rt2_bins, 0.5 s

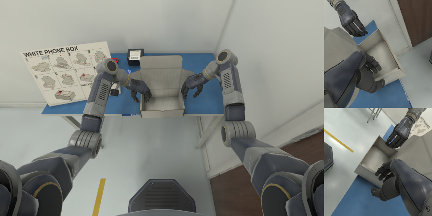R 561 -154 904, 0 0 -100, -4 100 0, 33, tips 15 27 124, 21 78 127, 4 71 128, -13 67 122, -28 70 109. L 542 107 889, 0 0 -100, -11 99 0, 26, tips 15 -27 124, 21 -68 125, 4 -68 125, -13 -68 122, -28 -70 109. Base. Head 0 55. Camera 106 0 1444, 57 0 -82, 0 -100 0

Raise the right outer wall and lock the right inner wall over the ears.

0 128 128 128 128 128 128 186 128 128 128 128 125 128 128 127 128 128 128 128 128 128 128 128 128 113 128 128 128 187 128 128 128 128 128 128 128 128 128 128 128 128 128 128 128 128 128 128 128 128
